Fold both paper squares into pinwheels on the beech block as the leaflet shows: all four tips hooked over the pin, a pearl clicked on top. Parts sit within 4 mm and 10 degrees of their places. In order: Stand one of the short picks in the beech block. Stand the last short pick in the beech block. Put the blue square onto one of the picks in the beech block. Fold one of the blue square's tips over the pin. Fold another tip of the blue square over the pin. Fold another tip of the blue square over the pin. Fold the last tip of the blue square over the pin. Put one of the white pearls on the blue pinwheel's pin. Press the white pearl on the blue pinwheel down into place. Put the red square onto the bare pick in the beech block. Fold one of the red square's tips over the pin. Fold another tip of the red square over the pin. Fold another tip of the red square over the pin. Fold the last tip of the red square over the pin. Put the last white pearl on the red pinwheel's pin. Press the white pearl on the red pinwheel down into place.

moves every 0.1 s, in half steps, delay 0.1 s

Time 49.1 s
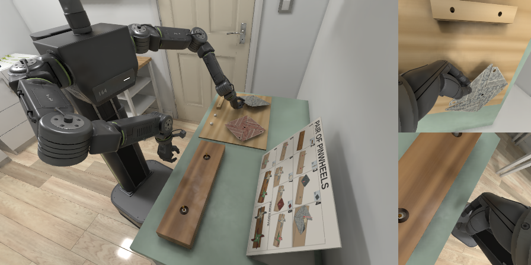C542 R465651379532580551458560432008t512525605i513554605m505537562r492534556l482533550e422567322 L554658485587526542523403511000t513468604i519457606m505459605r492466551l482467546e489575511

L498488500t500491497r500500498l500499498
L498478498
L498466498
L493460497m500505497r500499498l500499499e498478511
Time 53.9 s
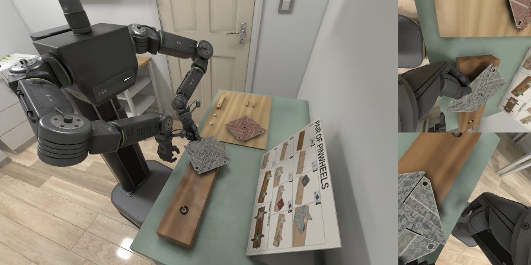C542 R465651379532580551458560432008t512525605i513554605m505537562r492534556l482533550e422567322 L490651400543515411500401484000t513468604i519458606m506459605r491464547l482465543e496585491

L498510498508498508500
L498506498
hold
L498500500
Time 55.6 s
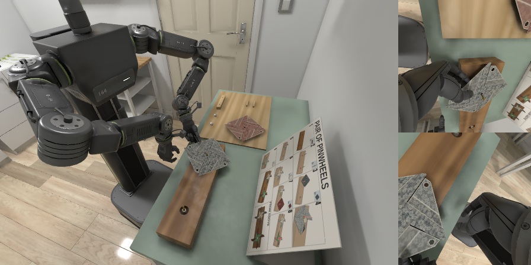C542 R465651379532580551458560432008t512525605i513554605m505537562r492534556l482533550e422567322 L490652400543520412504402480016t513476604i520446606m506450605r491466552l481467547e497584490

L494498510t500498500m499496501r500500502l501500501
L488496519m499495501l501500501
L484494528
L483490532m501500500r500500501l500500501
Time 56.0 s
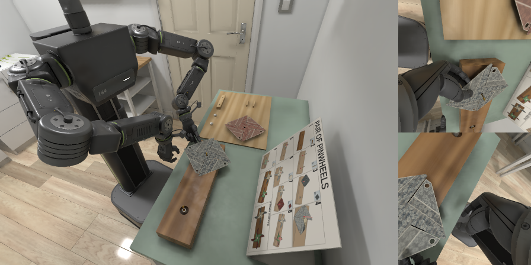C542 R465651379532580551458560432008t512525605i513554605m505537562r492534556l482533550e422567322 L489652402543520412504402480015t513474604i520447606m505446606r491466554l482466548e496583492

L483482532
L485472532505494503500
L489458525518472518500m500501500r500501501
L496450519530446534500
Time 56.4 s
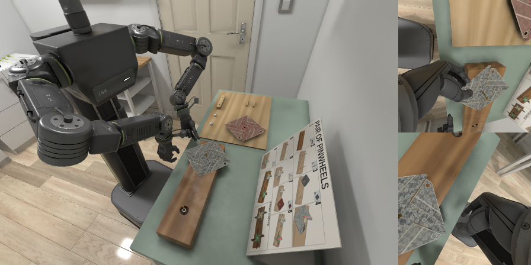C542 R465651379532580551458560432008t512525605i513554605m505537562r492534556l482533550e422567322 L486649407543521412505402479015t513474604i520447606m506446606r491466555l482466549e495582496

L504452507535426546500
L510462498534416550500e537456416
L514470491532412550500e538436402
L518474488528408551500e532418403
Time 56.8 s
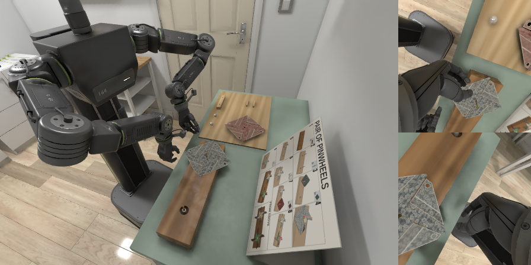C542 R465651379532580551458560432008t512525605i513554605m505537562r492534556l482533550e422567322 L488642410566553446544415471014t513474604i520447606m505447606r491467556l482466549e502573484

L522476487523406550500e522420423
L526480488517406551500e511448457
L528488490506406554500e502486500
L529496492491408553500e496512528
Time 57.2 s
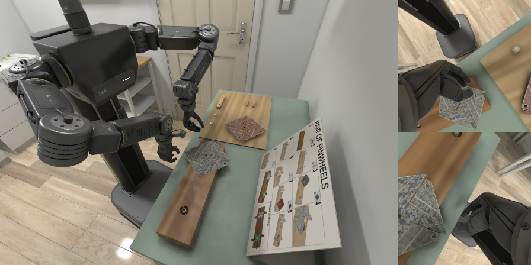C542 R465651379532580551458560432008t512525605i513554605m505537562r492534556l482533550e422567322 L493640410562578493578438497014t513474604i520447606m505447606r491467556l482466549e504563475

L531502493483408553500e491530551
L532506497478408550500
L533510499478408548500
L531516499475408544500
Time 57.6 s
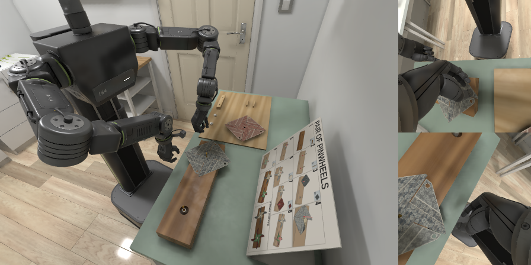C542 R465651379532580551458560432008t512525605i513554605m505537562r492534556l482533550e422567322 L497641409530594512581468550014t513474604i520447606m505447606r491467556l482466549e502569485

L531526501472404533500
L529538502472402522500e476524560
L529546504472400514500e477518554
L525548503474406510500
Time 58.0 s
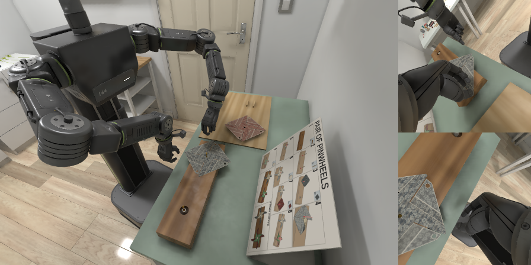C542 R465651379532580551458560432008t512525605i513554605m505537562r492534556l482533550e422567322 L503646409504600506540493591014t513474604i520447606m505447606r491467556l482466549e498573495

L513530501481438506500
L502514500490472502500
hold
hold
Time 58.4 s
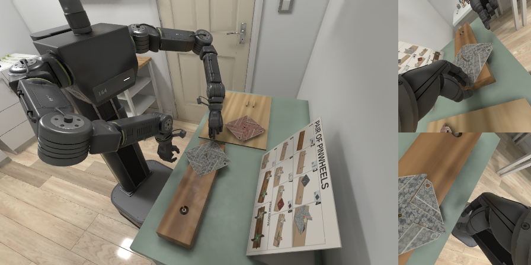C542 R465651379532580551458560432008t512525605i513554605m505537562r492534556l482533550e422567322 L505651409499600497506503600014t513474604i520447606m505447606r491467556l482466549e496575499

L496498499
hold
Li500499500
Lt515494500i501492501m500495502r500500501l500500501
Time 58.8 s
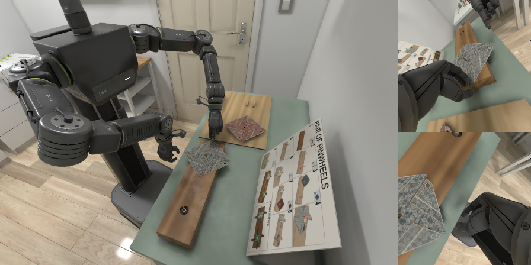C542 R465651379532580551458560432008t512525605i513554605m505537562r492534556l482533550e422567322 L505651409500600497506503600014t513474604i520447606m505447606r491467556l482466549e496575499

Lt533480492i502465497m500473504r500500514l501502506
Lt540465479i502448488m500447497r497476541l497493526
Lt527456467i501449479m498439483r494433538l488462537
Lt505457464i500467479m498454478r494417511l482435518
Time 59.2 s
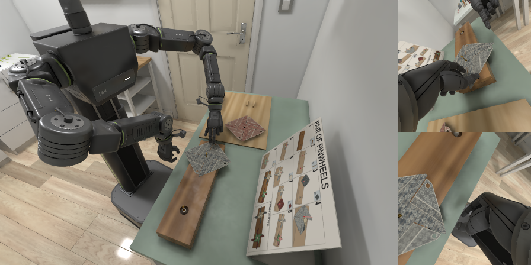C542 R465651379532580551458560432008t512525605i513554605m505537562r492534556l482533550e422567322 L505651409500600497506503600033t556442586i522396596m505396604r489443598l479459578e496575499

Lt490470475m498479486l486442497
Lt495489490l493469487
Lt495499502i500502502m500507506r501497497l500490492
Lt495508510i501510509m500549517r502527513l502505504
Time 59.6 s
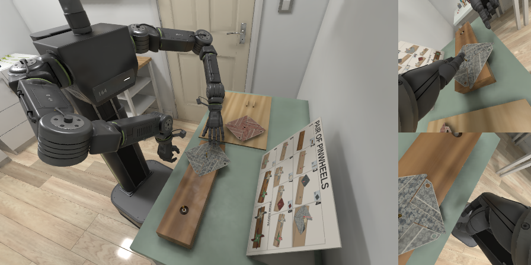C542 R465651379532580551458560432008t512525605i513554605m505537562r492534556l482533550e422567322 L505651409500600497506503600023t551415563i522382584m503377592r485384587l464401576e496575499

Lt488513514i502521516m501584494r505570505l508540512
Lt481516512i502518513m501577459r506580469l515565491
Lt483510507m504540448r504552450l513556466
Lt489507504i500507504m501508471r502517462l512526462
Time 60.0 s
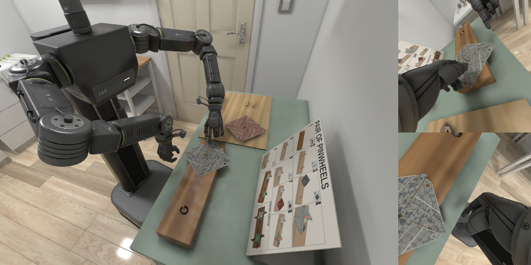C542 R465651379532580551458560432008t512525605i513554605m505537562r492534556l482533550e422567322 L505651409500600497506503600000t532430579i524402599m505467565r492469566l478465569e496575499

Lt495503501i500506502l504504480
Lt499502500m500499496r500500495
R502502500500498500500 L496502499t500502500r500499496l500499496
R524512497500496500500 L493512495500498500500t500502500
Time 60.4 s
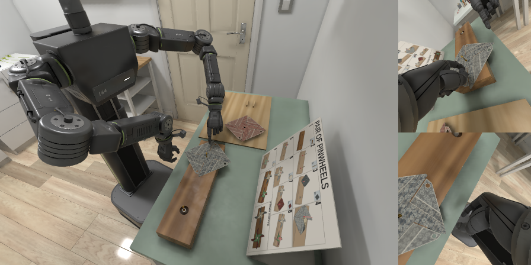C542 R466651379532580551459560432008t512525605i513554605m505537562r492534556l482533550e422567322 L505652409500600497506503600000t527433579i524408602m505466555r492469551l482469548e496575499

R542520497500494502500 L490522492t500501500
R549526499 L490528494
R542526505500496500500 L493526497
R532522505 L496520499
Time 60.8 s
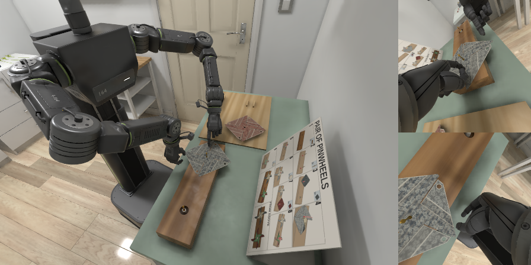C542 R473655379529580552460560431008t512525605i513554605m505537562r492534556l482533550e425569325 L504656408500600497505503600000t527434580i524408602m505466554r492469549l482469546e496577497

R524518505 L496516501
R522512505 L496510501
R520502506 L498506500i500501501
R513490505 L498504500i500501501
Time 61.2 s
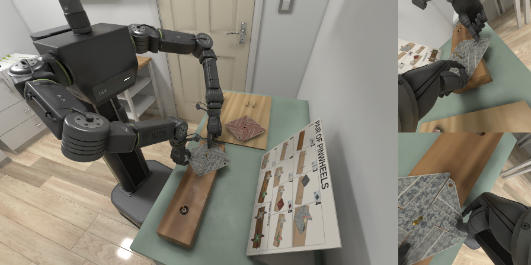C542 R478658380529580552460560430008t512525605i513554605m505537562r492534556l482533550e428572329 L504658408500600496505504600000t527434580i525407601m505466554r492469549l482469546e496578497

R507480503
R504476501e502482498 Li499502501
R506478501e504482501 Li499503501
R509482502 Li499503502
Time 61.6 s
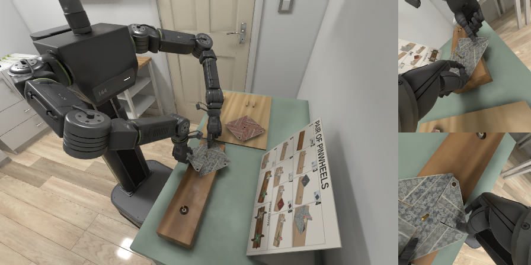C542 R480655381529580552461560430009t512525605i513556606m505537562r492534556l482533550e429570330 L504658408499600496505504600000t527434580i524406601m505466554r492469549l482469546e496579497

R511486502 Li500504502
R511488504i500496499
R510492506
Ri500493499 Li500504501
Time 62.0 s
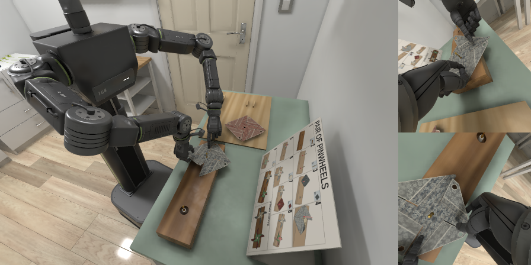C542 R481653381529580552460560430010t512525605i512558606m505537562r492534556l482533550e430569330 L504658408499600495505505600000t527434580i524406602m505466554r492469549l482469546e496578497

R498496498i501493499 Li500504501
R479494478500500500500i501492498
R462492457498500500500i501493498
R457494444497500503500
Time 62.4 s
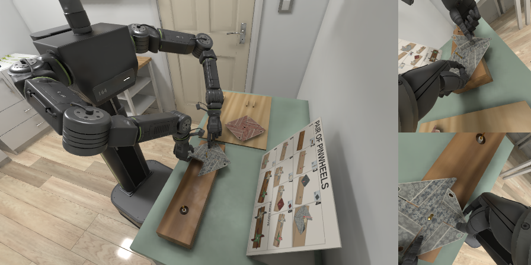C542 R480652380529580552460559430008t512525605i513552605m505537562r492534556l482533550e429568330 L504658408499600495505505600000t527434580i524407601m505466554r492469549l482469546e496579497

R466498438497500503500i500499500 Li500504502
R487506433497500503500i499503501 Li500504502
R510510432i499504501 L498504500i500504502
R530512440
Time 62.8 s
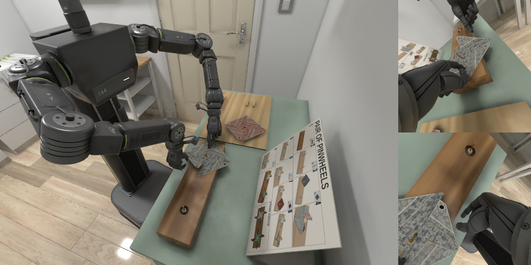C542 R476653367528582550460557429007t512525605i513552605m505537562r492534556l482533550e422567322 L504658408499600496505505600000t527434580i524407602m505466554r492469549l482469546e496579497

R539510453
R531506473i500501500 Li501504501
hold
hold
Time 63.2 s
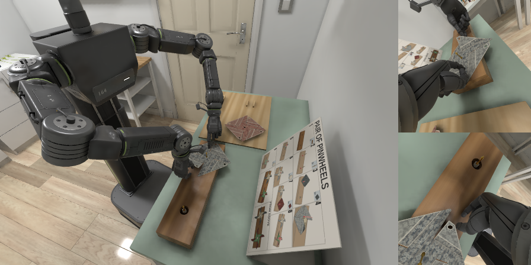C542 R482654361528582550459557429008t512525605i513553605m505537562r492534556l482533550e423568323 L504658408499600495505505600000t527434580i524407602m505466554r492469549l482469546e496579497

hold
Li500504501
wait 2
R498500502
R503496512505504495500
R509492523512506491500
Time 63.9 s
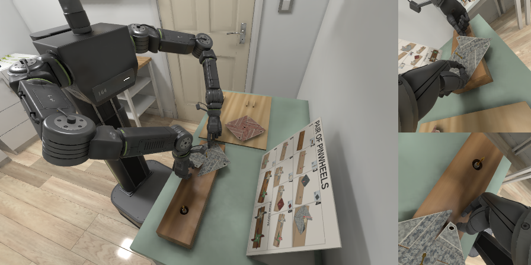C542 R482654361528582550459557429008t512525605i513554605m505537562r492534556l482533550e423568323 L504658408499600495505505600000t527434580i524407601m505466554r492469549l482469546e496579497

R512488526516506488500
R511486524518504488500 Li500505502
R513486522518502490500
R513488524516500490500
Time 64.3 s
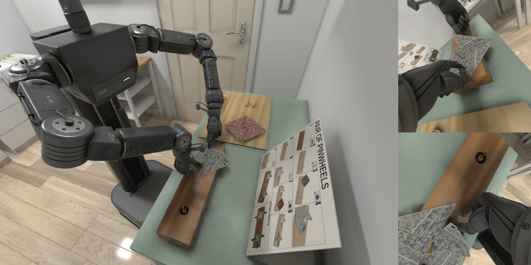C542 R484652366535575556461566436008t512525605i513554605m505537562r492534556l482533550e421569322 L504658408499600495505505600000t527434580i524407602m505466554r492469549l482469546e496579497

R514490526513500493500
R512494526509500494500
R514502526507500494500
R513512524507500496500
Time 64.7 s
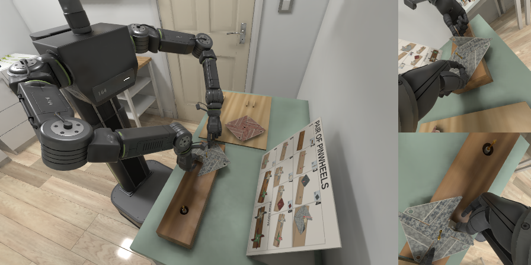C542 R487650370538569562464573441008t512525605i513554605m505537562r492534556l482533550e422571322 L504658408499600495505505600000t527434580i524408602m505466554r492469549l482469546e496579497

R511516522
R510512518 Li501505502
R508502517498500500500
R507496515494500501500
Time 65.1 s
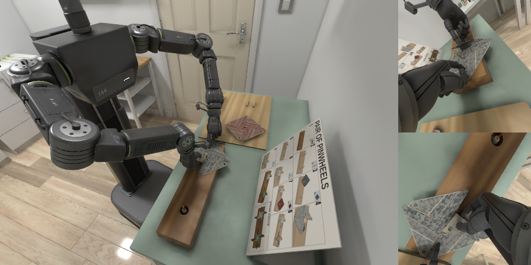C542 R490653374539567564465574443008t512525605i513554605m505537562r492534556l482533550e424573325 L504658408499600495505505600000t527434580i524408602m505466554r492469549l482469546e496579497

R507492513491500504500e525486521
R507492513487500507500
R505494511486500509500i500499500
R504496509484500510500
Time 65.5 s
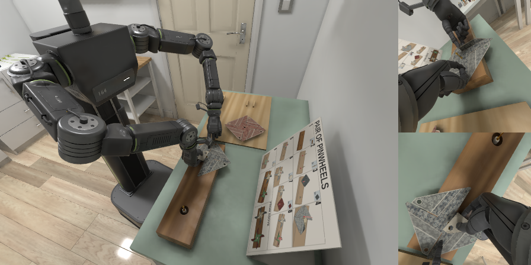C542 R491652376537571560463571440009t512525605i513555605m505537562r492534556l482533550e427571328 L504658408499600495505505600000t527434580i524408602m505466554r492469549l482469546e496579497

R501502506482500510500i500498500 Li500505501
R500506502482500510500
R498510498486500509500i500498500
R497512497487500507500
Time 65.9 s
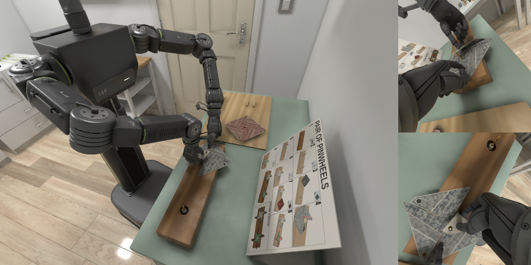C542 R492653377532580551459560432008t512525605i513554605m505537562r492534556l482533550e433570334 L504658408499600495505505600000t527434580i524408602m505466554r492469549l482469546e496579497

R495510497
Li500506502
hold
hold
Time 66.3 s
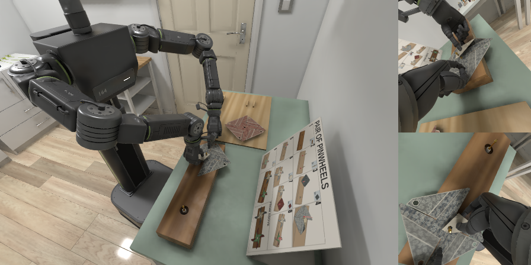C542 R491654376530583548457556429008t512525605i513553606m505537562r492534556l482533550e434570335 L504658408499600495505505600000t527434580i524408601m505466554r492469549l482469546e496579497

hold
Li500506503
R498498498t501498500i500501499 L498502500
R495498495505500497500t500498500i500502499 L498494500
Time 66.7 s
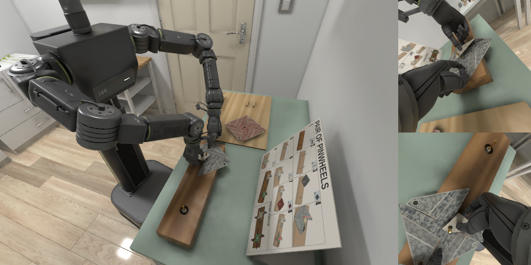C542 R491654376530583548457556429008t512525605i513554606m505537562r492534556l482533550e434570335 L504658408499600495505505600000t527434580i524408602m505466554r492469549l482469546e496579497

R489496494509500496500 L500486502i500505502
R473488498509500496500 L504472507
R459480509i500501501 L507460513i500501500
R456484532 L511456524i500497498
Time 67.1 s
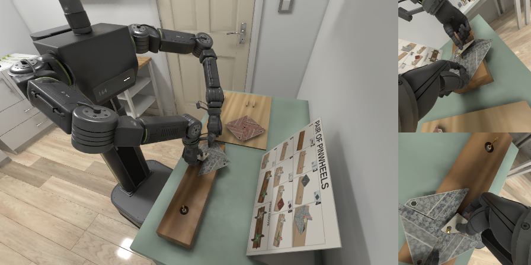C542 R490654376531580551458560432011t513523605i513555605m505537562r492534556l482533550e431570332 L505656409500600496505504600000t527434580i524412604m505466554r492469549l482469546e496578498

R461492554 L515460531i500496498
R477500562 L517472533
R493502561 L514482528500500500500i500498499
R510500557 L508490517
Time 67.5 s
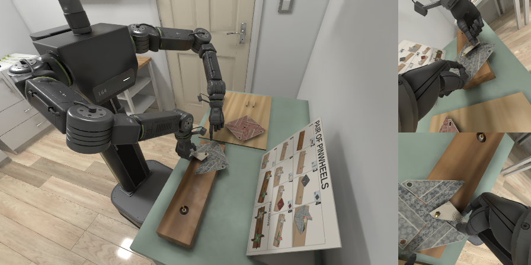C542 R483652384532580551458560432011t513523605i513556606m505537562r492534556l482533550e431568332 L508649414500600497505503600000t527434580i524409602m505466554r492469549l482469546e495574503

R520500555
R530500551 L498498500
R534500544
R536498535
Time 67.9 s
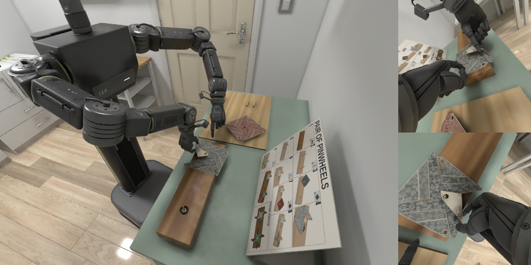C542 R487652394531580551458560432011t513523605i513556606m505537562r492534556l482533550e436570340 L509648416500600497505503600000t527434580i524408602m505466554r492469549l482469546e494573505

R534498525500500498500
R528498516e510520528
R521498510e507524521
R513500505e501524512
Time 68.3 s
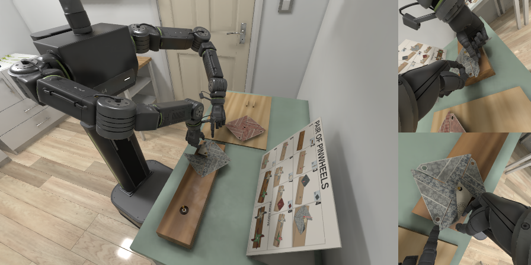C542 R494652399531580551458560432011t513523605i513556606m505537562r492534556l482533550e440574347 L509648416500600497505503600000t527434580i524408602m505466554r492469549l482469546e494573505

R505498503e499518506
R490494508
R471490508
R441488491
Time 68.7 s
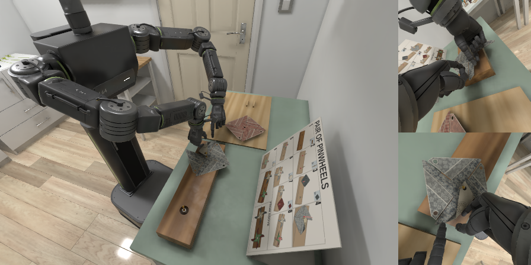C542 R495652400531580551458560432011t513523605i513556606m505537562r492534556l482533550e439576347 L509648416500600497505503600000t527434580i524408602m505466554r492469549l482469546e494573505

R413488466500502500500 L495500497
R396490445 L490504484e509500484
R397496432500502502500 L483510471
R424506416500502502500 L480518465
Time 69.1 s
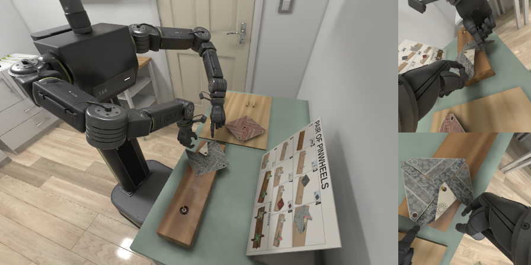C542 R480650395533580551458560432011t513523605i513556606m505537562r492534556l482533550e431572333 L508649414500600496505504600000t527434580i524408602m505466554r492469549l482469546e495573502

R453516406 L479526468
R478514429 L482530475
R490506463 L486526483
L490516492
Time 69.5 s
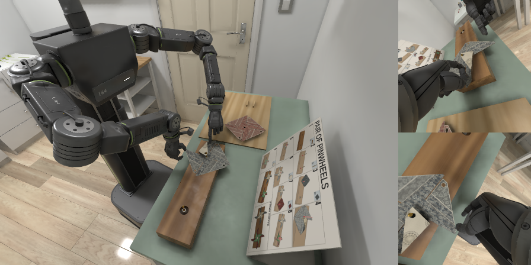C542 R472652381532580551457560433011t513523605i513556606m505537562r492534556l482533550e423572324 L505653409500600497505503600000t527434580i524408602m505466554r492469549l482469546e497576498

hold
R498500500
L498500498
hold
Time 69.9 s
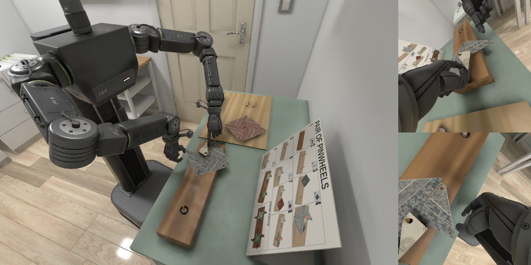C542 R472652380532580551457560432011t513523605i513556606m505537562r492534556l482533550e423572324 L505655408500600497505503600000t527434580i524408602m505466554r492469549l482469546e497577497

hold
hold
R511514506500506500500t500501500i500498500 L500504498
R523530511502512500500t500502499i500497499r500500499 L503510497
